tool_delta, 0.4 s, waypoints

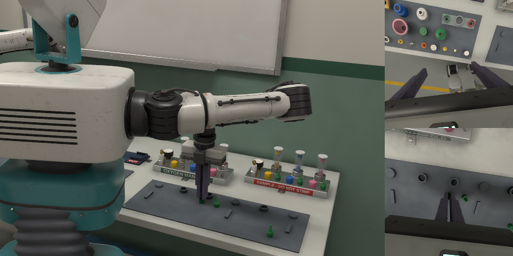R 49 639 1164, 0 100 0, 92 0 -39, 6. L -405 428 1228, 0 100 0, 100 0 -9, 128. Base. Camera 1435, 1 34 94, 100 -3 0

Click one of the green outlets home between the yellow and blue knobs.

R531474472500500500494 B500500500
